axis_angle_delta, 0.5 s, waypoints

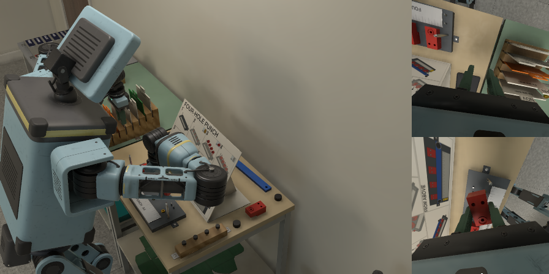R 312 -114 135, 0 0 -100, -90 -43 0, 36. L 341 295 183, 1 -1 -100, 1 100 -1, 30. Base. Camera -168 -1279 1280, 40 69 -60, 85 -53 -4

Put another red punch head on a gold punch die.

right position: 0.3 4.3 -0.6; rotation: 0.01 0.00 1.00 45.6; gripper: 2.6
left position: 0.0 0.0 0.0
base: 0.0 0.0 0.0
